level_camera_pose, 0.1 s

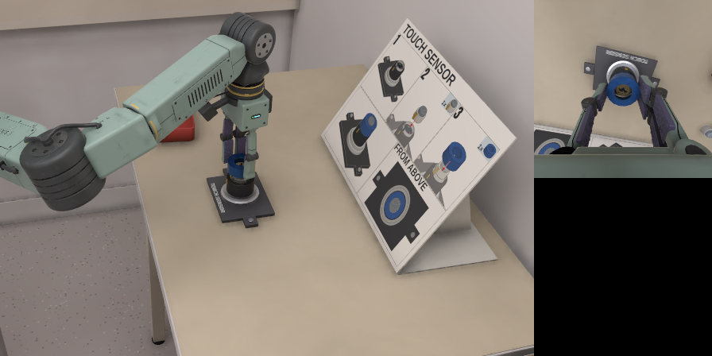R 0 786 1076, 0 100 0, -49 -1 87, 48. Base. Camera 874, 4 61 79, 100 -6 0
R500697519500600500451499587048 B500500500

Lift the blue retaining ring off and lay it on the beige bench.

R499689515500600500456499590038
